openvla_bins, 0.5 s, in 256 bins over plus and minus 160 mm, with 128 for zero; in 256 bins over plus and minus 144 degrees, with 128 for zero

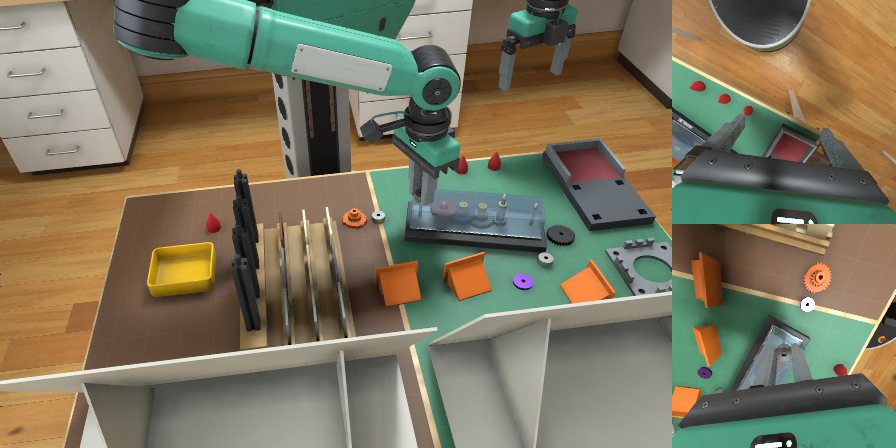R 142 -53 922, 4 73 68, -50 -57 65, 21. L 362 -277 1034, 4 73 68, 90 -32 29, 110. Camera 673, -5 -73 -68

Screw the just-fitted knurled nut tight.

128 128 128 127 105 106 112 128 128 128 128 128 128 255
